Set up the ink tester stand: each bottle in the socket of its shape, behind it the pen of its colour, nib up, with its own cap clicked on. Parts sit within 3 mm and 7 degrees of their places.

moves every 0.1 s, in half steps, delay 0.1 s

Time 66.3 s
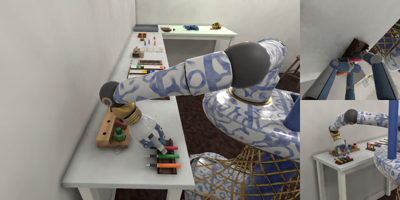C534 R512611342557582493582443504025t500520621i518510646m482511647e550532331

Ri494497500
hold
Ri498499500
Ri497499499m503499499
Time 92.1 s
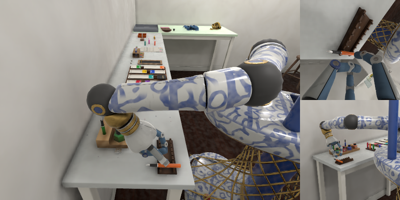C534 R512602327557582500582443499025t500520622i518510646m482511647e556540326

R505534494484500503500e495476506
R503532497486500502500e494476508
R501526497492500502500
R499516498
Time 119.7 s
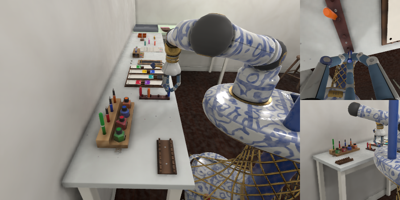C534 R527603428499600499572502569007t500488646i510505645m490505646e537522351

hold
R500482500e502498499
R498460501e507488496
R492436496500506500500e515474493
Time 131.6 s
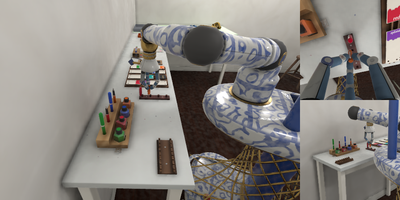C534 R501596426500600499574501568008t500489646i511507646m490506646e535527353

R454422475500530500500t500511495i485491491m514493492e506478500
R436434464500534500500t500513493i483489489m516492490e503486503
R426448458500536500500t500514492i481488487m518491489e498494507
R420462454498534501500e493500513
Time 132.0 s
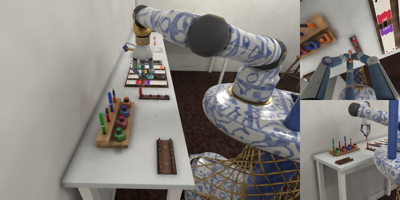C534 R493580421500600500586500551008t500490646i511507646m490506646e536522353

R416466453498534501500e490500520
R416470453498534501500e487502525
R416474453499534503500e484502530
R426482458499528503500e486506530
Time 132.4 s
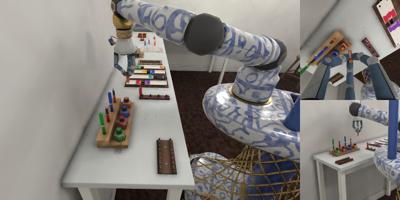C534 R476573411501600500596499528007t500490646i511507646m490506646e534523357

R439490465499522503500
R462506478
R482516489499504503500
R495514497t500511494i484490489m515493491
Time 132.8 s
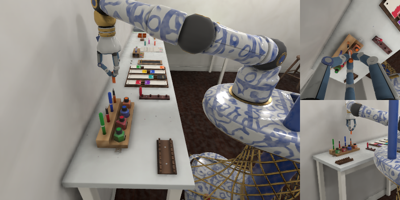C534 R464570404501600500599499513007t500490646i511507646m490506646e531524362

Rt500509496i486492492m512495494
R500500500498500501500
hold
R500500500m513495493
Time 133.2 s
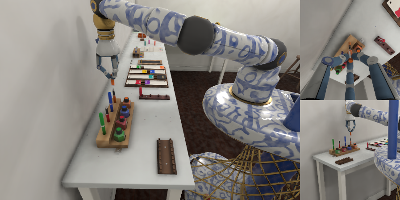C534 R463572403501600500599499512008t500489646i511507646m490506646e531525362

R499506498502500499500
R497512497503500497500
R497520499
R499524503
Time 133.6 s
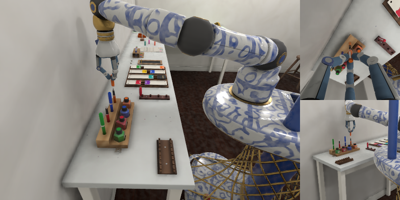C534 R463574403502600500599498512008t500490646i511507646m490506646e531525362

R500522500
R502518499
R502514499
R500514500
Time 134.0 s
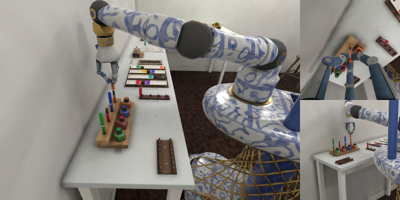C534 R463578403502600501599498512008t500490646i511507646m490506646e530527361

R500518500
R500522500
R500518500
R500512500
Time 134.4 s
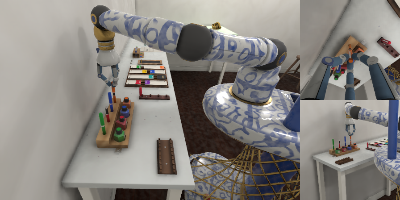C534 R463582403502600501599498512008t500490646i511507646m490506646e530529361

R501508502
R501510502e497512499
R500514500
R500516500
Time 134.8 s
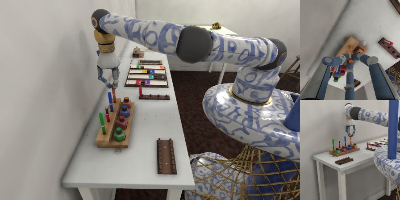C534 R463584403502600501599498512008t500490646i511507646m490506646e530530361

R502514499t501511494i484490490m515494491
R500510500t501512493i483489489m516493491
R500502500t501514493i481489488m518492490
R500494500
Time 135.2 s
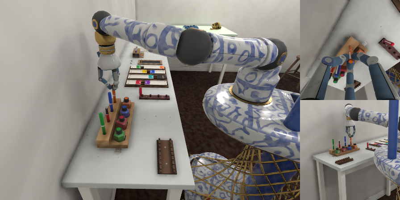C534 R463585403502600501599498512007t500490646i512506646m490506645e530531360

R500488500t501513493
R500486500t501511494i483490489m515494491
R500490500t501509495i486492491m513495493
Rt501509495
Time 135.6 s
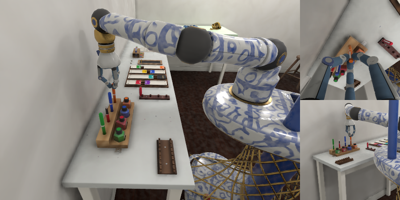C534 R463583403502600501599498512007t500490646i512506646m490506646e530530360

R500498500t501509495
Rt501509495i485492491
R500500500
R500508500
R500516500
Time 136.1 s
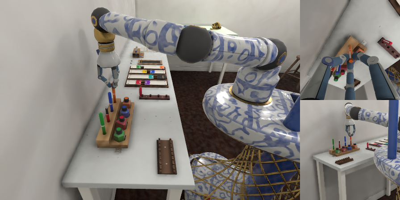C534 R463583403502600501599498512008t500490646i512507646m490506646e530530361

R500514500
hold
Rt501509495i484491491
Rt501511494i482490489m515493491
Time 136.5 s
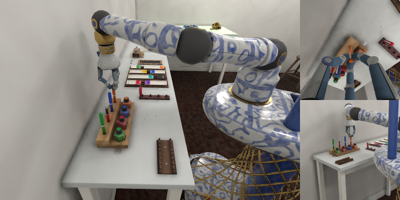C534 R463585403502600501599498512008t500490646i512507646m490506646e530531360

Rt501509496i486492492m512495493
Rt500503499i495497498m504498498
Rt500499500i501500500m499500500
Rt500499500i501501500m499501500
Rt500498500i502501500m499501500
Rt500498500i502501500m498502500
Rt500493500i505503500m495503500
Rt500491500i506504500m493504500
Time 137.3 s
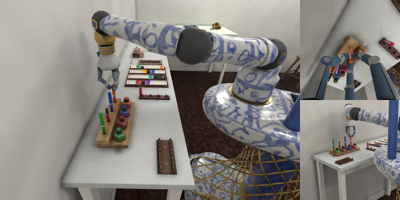C534 R463585403502600501599498512014t500487646i515508646m488508646e530531360

Rt500493500i504503500
Ri501501500
hold
hold
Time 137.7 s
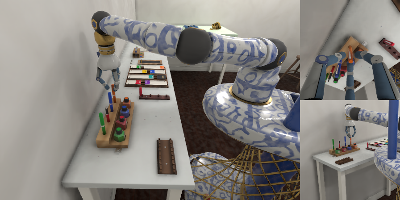C534 R463585403502600501599498512027t500479646i519511646m482511646e530531360

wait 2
R500496500
R503480501
R506466505500498500500
R524462524500488500500e504484499
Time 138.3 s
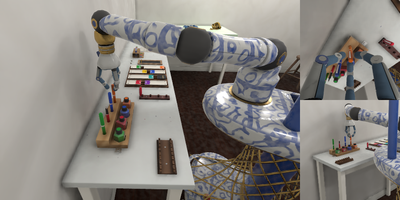C534 R463584403502600501599498512027t500479646i518511646m481511646e530530360

R547470544500476500500e506486492
R562486556500466500500e508486487
R568502562500462500500e506488492
R569514564500462500500e503492497
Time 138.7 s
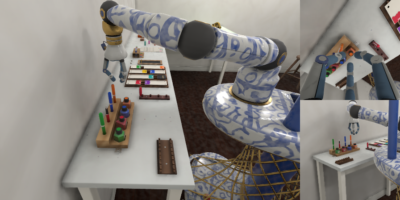C534 R471578410501600500596499527027t500479646i518511646m481511646e532526359

R568522562499462498500e502496499
R567530559499460498500e497500505
R559540555500462500500e496502508
R547554542500466500500e494514506
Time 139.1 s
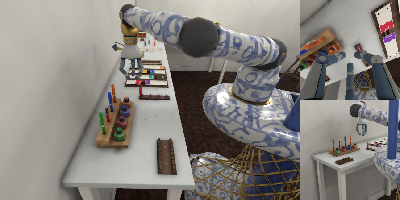C534 R484582423500600499585500552027t500479646i518511646m481511646e532525359

R530560528500470500500e493520504
R515552514500482500500e493520504
R506536505e496520499
R502518499e497512499
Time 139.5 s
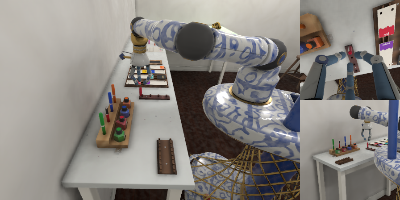C534 R491594430499600499573501569027t500479646i518511646m481511646e531528360

R499506498
hold
hold
R500516500500498500500
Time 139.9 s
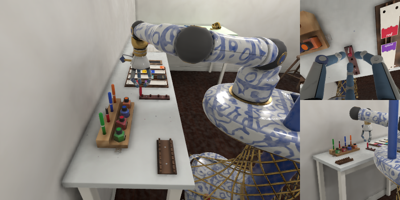C534 R491596429500600499573501569027t500479646i518511646m481511646e531530360

R500530500
R500532500
R500524500
R500512500
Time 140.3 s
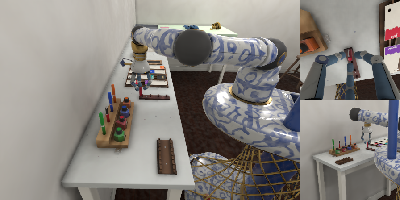C534 R491602429500600499572501569027t500479646i518511646m481511646e530532360

hold
hold
R502500499
Rt500502500i498499500m501499500
R500500500t500505500i496498500m503498500
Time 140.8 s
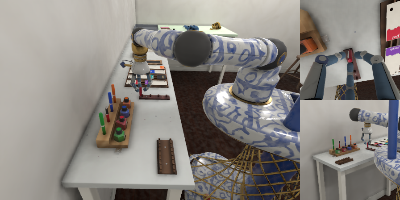C534 R491603429500600499572501569027t500479646i518511646m481511646e530532360

hold
R500500500t500505500i496498500m503498500
Rt500505500i496498500m503498500
Rt500505500i496498500m503498500
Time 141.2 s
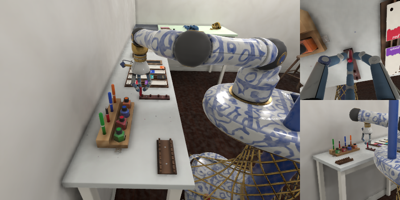C534 R491603429500600499572501569018t500485646i514508646m484509646e530532360

Rt500505500i496497500m503498500
Rt500503500i496497500m503498500
Rt500499500i501500500m503498501
Rm504498500
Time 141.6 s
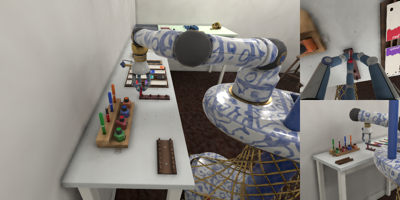C534 R491603429500600499572501569011t500488647i512507647m487507646e530532360

Rt500505498i494496497m504498498
Rt500511495i487492493m510494493
Rt500513494i484491491m512493492
hold
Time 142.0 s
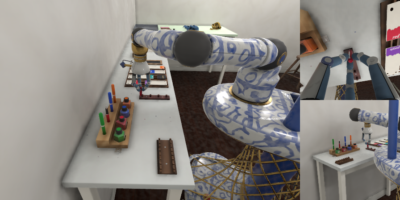C534 R491603429500600499572501569008t500489647i511507647m489506646e530532360

hold
R500482500
R499460498e504484499
R496434493502508499500e508476493
R490416482502516499500e512468490
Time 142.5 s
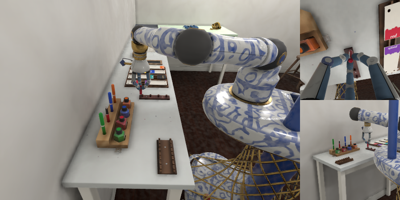C534 R491599429499600499572501569008t500489646i511507647m490506646e530531359

R479416460500522500500i485490491e515470483
R468426437500526500500t500513493i483489489m514492491
R457446417500528500500t500514492i481488488m516492490
R454460408500528500500t500515491i481488487m516491489e521492466
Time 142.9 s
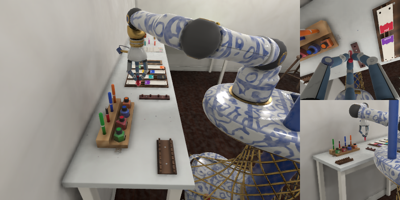C534 R487583422500600500581500558008t500489646i511507646m490506646e534525356

R453472404498526501500t500515492e518500469
R450476402498526501500e515502474
R450476402498528501500e512502479
R453476404498528501500e507500487
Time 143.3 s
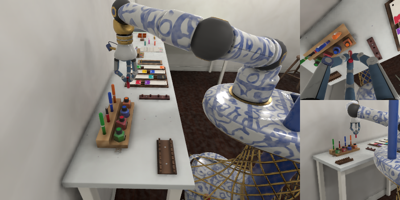C534 R478576402500600500591500541007t500490646i511507646m490506645e538524349

R453476404498528501500e506500492
R453478404498528501500e500496500
R455484411498524501500e499502503
R465494427498520501500i480488487m516492490
